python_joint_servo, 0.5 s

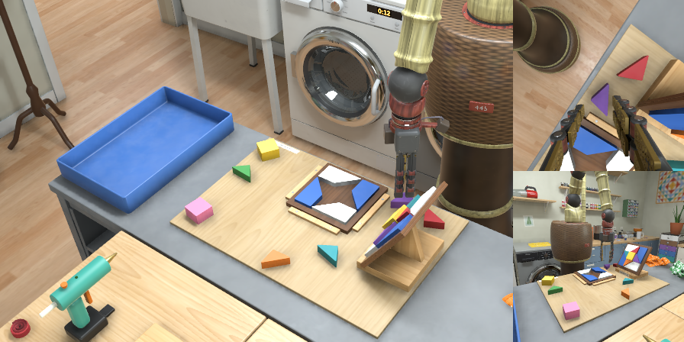R joints 16 24 44 94 -1 18 56, 499 -133 78, 0 -1 -100, 95 32 0, 48. Torso joints 415. Camera 1734 114 1194, -68 -35 -64, -37 92 -10
arm.servo_j([0.275, 0.417, 0.763, 1.644, -0.012, 0.312, 0.976])
arm.gripper.move(0.048)
torso.move(0.415)

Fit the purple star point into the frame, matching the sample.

arm.servo_j([0.264, 0.420, 0.771, 1.646, 0.011, 0.294, 1.040])
